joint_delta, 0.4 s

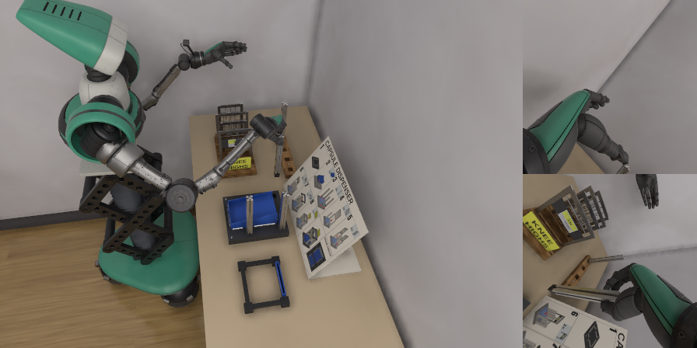R joints 53 30 -24 89 70 -81 -73, 599 -152 269, 54 2 -84, -3 100 1, 15, tips 16 31 125, 23 62 125, 6 61 126, -10 42 56, -22 41 51. L joints -1 6 14 138 22 -38 66, 499 252 374, 80 -59 -5, -58 -76 -29, 96, tips 15 12 123, 21 -106 124, 4 -106 125, -13 -107 122, -28 -104 102. Torso joints 317. Base. Camera 332 -1114 1209, 14 65 -75, 98 -18 3

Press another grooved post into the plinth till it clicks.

R426584571542568481444485t500514496i499495499m499491496r500500500l501499501 L500500500499500500500500 B500500500
